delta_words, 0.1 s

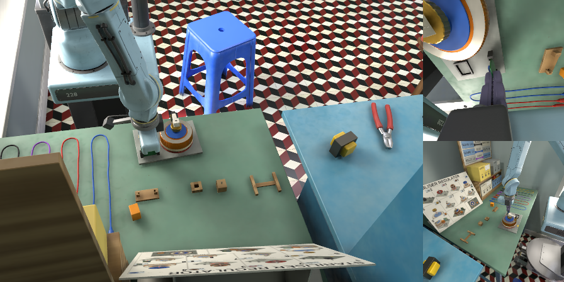R -125 814 638, 1 100 0, 26 -1 -96, 1. Base. Camera 875, 4 78 63, 100 -5 0

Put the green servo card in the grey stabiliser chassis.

R right 0 open 15 B500500500
